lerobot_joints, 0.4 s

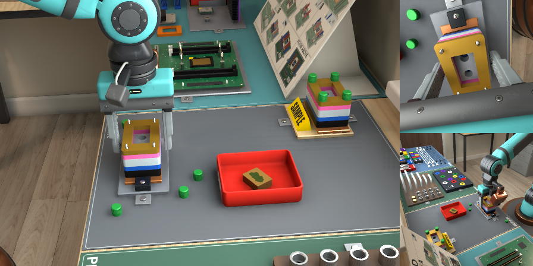R joints -31 -3 120 0 63 -84, 513 266 51, 0 0 -100, -91 -41 1, 72. Camera 851 -328 506, -31 78 -55, 94 35 -3
{"j1.pos": -30.5, "j2.pos": -2.9, "j3.pos": 120.1, "j4.pos": -0.1, "j5.pos": 63.0, "j6.pos": -83.8, "grip.pos": 65}

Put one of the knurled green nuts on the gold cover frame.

{"j1.pos": -30.6, "j2.pos": -4.4, "j3.pos": 116.9, "j4.pos": -0.1, "j5.pos": 67.6, "j6.pos": -83.8, "grip.pos": 65}
